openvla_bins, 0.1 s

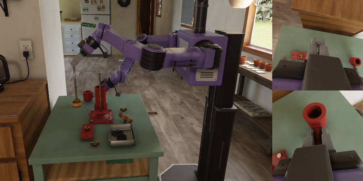R -261 25 1579, -76 54 36, 22 -31 93, 24. L -303 -133 1179, -70 70 15, -13 -33 94, 9. Base. Camera 616, 2 -94 -33

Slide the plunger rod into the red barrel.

128 128 128 128 128 128 0 135 113 134 128 128 128 0 128 128 128
